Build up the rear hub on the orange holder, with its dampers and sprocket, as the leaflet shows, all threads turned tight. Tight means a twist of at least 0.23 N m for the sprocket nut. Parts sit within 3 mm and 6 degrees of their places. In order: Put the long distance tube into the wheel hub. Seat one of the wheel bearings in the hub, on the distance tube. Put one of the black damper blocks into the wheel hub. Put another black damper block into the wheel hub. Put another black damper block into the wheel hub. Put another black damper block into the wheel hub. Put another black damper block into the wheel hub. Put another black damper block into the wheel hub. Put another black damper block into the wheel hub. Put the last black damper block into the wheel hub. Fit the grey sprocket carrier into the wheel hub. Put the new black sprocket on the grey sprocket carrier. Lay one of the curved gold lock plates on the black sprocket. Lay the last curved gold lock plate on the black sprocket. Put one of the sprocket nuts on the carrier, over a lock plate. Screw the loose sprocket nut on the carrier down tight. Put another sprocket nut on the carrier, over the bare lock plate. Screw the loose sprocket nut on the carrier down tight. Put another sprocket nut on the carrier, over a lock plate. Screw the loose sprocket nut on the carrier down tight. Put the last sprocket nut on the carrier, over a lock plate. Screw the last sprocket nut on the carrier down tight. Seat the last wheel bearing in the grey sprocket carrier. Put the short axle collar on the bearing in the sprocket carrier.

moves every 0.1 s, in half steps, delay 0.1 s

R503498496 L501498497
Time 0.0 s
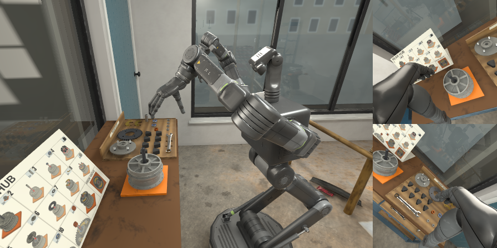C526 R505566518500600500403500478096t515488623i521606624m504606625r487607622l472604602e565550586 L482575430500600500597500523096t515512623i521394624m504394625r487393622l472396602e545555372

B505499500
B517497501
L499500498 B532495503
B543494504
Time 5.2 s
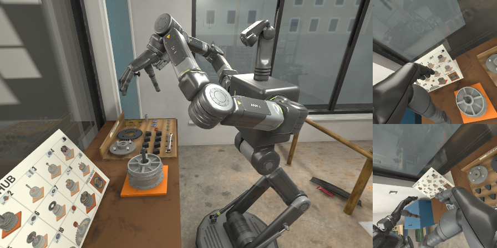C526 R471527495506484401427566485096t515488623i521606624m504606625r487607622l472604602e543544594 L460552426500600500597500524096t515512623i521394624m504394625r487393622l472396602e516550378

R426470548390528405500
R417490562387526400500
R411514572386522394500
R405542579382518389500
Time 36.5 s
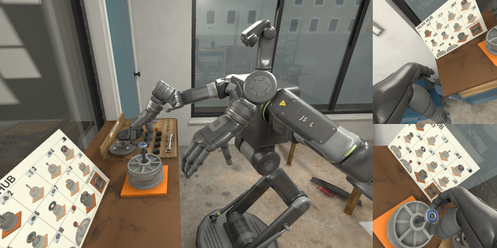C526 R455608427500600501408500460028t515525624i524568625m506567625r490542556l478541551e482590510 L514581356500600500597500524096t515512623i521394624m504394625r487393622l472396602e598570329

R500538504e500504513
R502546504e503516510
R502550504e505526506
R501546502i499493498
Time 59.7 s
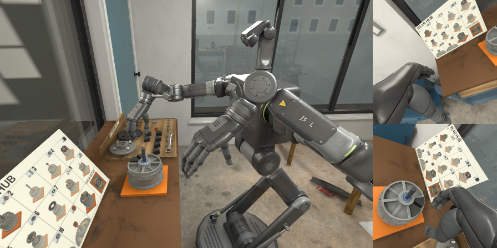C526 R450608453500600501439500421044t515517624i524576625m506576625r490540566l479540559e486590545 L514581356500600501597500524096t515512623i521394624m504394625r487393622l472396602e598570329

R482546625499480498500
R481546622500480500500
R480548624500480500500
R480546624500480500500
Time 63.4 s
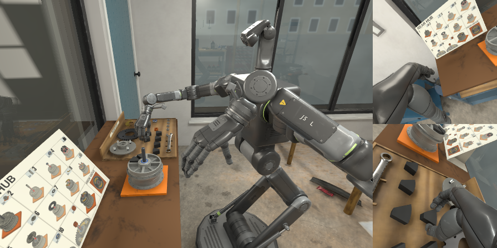C526 R440647511500600500467500405033t515522624i524570625m506570625r490540566l479540559e510599576 L514580356500600500597500524096t515512623i521394624m504394625r487393622l472396602e599570329

Rt500503500i500495500m500495500
Rt500504500i500495500m500494500
R500500500t500499500i500495500m500499500
Rt500504499i500498499m500498499
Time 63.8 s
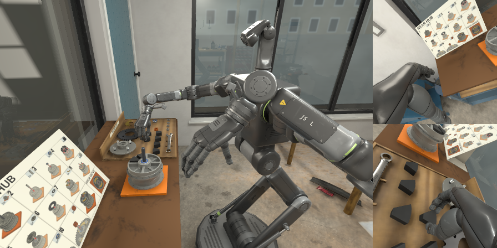C526 R440647511500600500467500405027t515523625i524565626m506566626r490540566l479540559e510599576 L514581356500600500597500524096t515512623i521394624m504394625r487393622l472396602e599570329

Rt501510498i499497499m500496498r500500498l500500499
Rt501514497i499496498m500495498r500500497l500500497
Rt501510498i499496499m500496498r500500497
R500490500t501510498i499494499m500495498r500500497l501500498
R500474500r500500497l501501498
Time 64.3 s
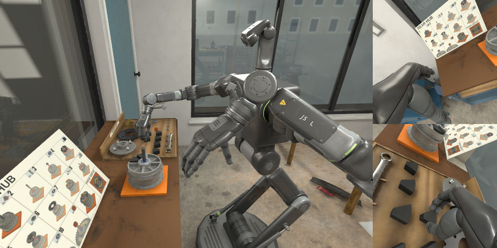C526 R440647511500600500467500405025t515525624i524565625m506565625r490540563l479540556e510599576 L514580356500600500597500524096t515512623i521394624m504394625r487393622l472396602e599570329

R502448490500504500500t501510498r500500497l501501498
R506422472500514500500r500500497l500500498
R509412446502534499500t501511497r500501497l500500498
R513424424502558499500i499494498m499495498l500500498
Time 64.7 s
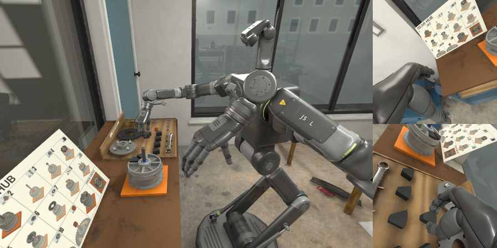C526 R440636508500600500461500408025t515525624i524565626m507565625r490540560l479540554e508596576 L514580357500600500597500524096t515512623i521394624m504394625r487393622l472396602e599570329

R518442411502572499500t501513497m499494498r500501498l500501498
R519450405500580500500t501514497i499493498m500493498
R518450402498584501500r500501498l500501499
R518448397498588501500m500494498
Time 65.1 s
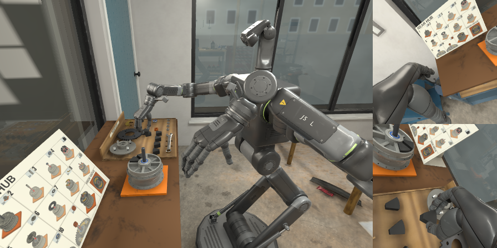C526 R444624490501600501422501437024t515526624i524565625m506564625r490541557l479541552e500595568 L514580356500600500597500524096t515512623i521394624m504394625r487393622l472396602e599570329

R517442391498594501500r499501499
R518442388500598500500
R521444386500598500500e424450323
R524448392502590499500e441404337
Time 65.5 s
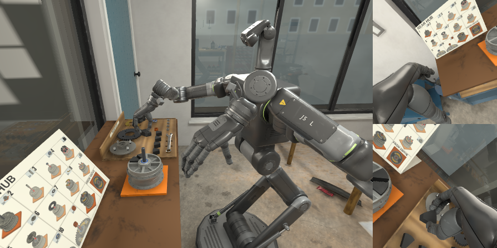C526 R447613468500600499400500498024t515526624i524565626m506564625r490542556l478542551e484592537 L514581356500600500597500524096t515512623i521394624m504394625r487393622l472396602e598570329

R522454406502580499500e462356362
R527462415502574499500e485344373
R540478419500568500500e507364376
R550506426500554500500e519408385
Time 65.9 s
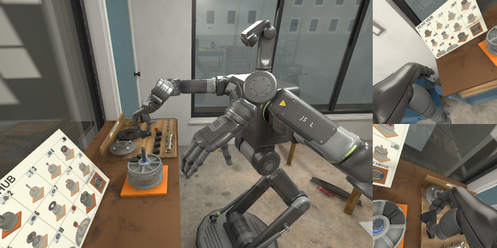C526 R453605449500600501413500550024t515526624i524565626m506564625r490542556l478542551e480564511 L514581356500600500597500524096t515512623i521394624m504394625r487393622l472396602e598570329

R542548445498532501500e520448419 Le503498501
R523576475e512480456
R509570496e506488481
R501544502499500498500e505488488
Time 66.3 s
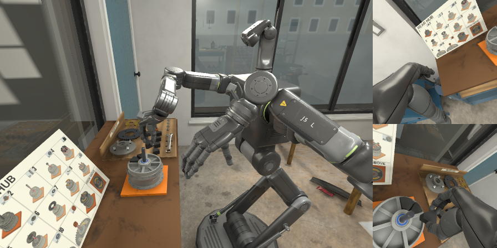C526 R460616439500600501425500566024t515526624i524565626m506564625r490542556l478542551e483557500 L514581356500600501597500524096t515512623i521394624m504394625r487393622l472396602e598570329

R501520502
hold
hold
hold
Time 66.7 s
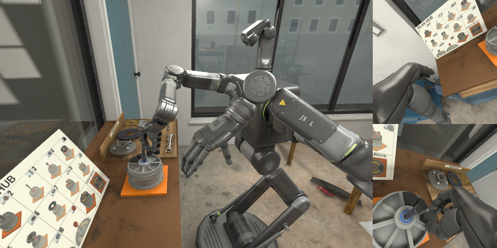C526 R460620439501600500425500566024t515526624i524565626m506564625r490542556l478542551e484556499 L514581356500600500597500524096t515512623i521394624m504394625r487393622l472396602e598569329

hold
hold
R500498504
hold
R500498504
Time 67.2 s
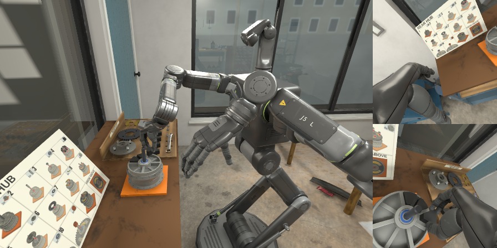C526 R460620439501600500425500566024t515526624i524565626m506564625r490542556l478542551e483557499 L514581356500600500597500524096t515512623i521394624m504394625r487393622l472396602e598569329

hold
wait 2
R501508502498502501500
R499520503498504501500
R499528503
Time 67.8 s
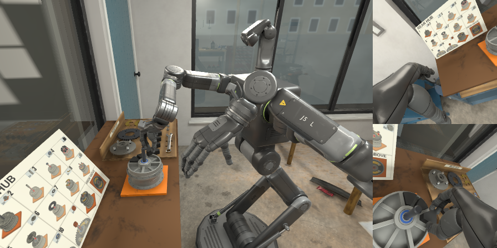C526 R459622439500600500426500567024t515526624i524565626m506564625r490542556l478542551e483558500 L514581356500600500597500524096t515512623i521394624m504394625r487393622l472396602e598569329

R499526503
R502516504
hold
hold
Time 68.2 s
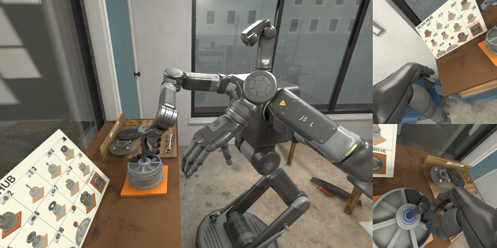C526 R459626439500600500426500568024t515526624i524565626m506564625r490542556l478542551e483560499 L514581356500600500597500524096t515512623i521394624m504394625r487393622l472396602e598569329

R501498502
hold
Rt500507499i499496499m500497499
Rt500501500i500499500m500499500
Rt500499500i500501500m500501500
Rt500499500i500502500m500502500
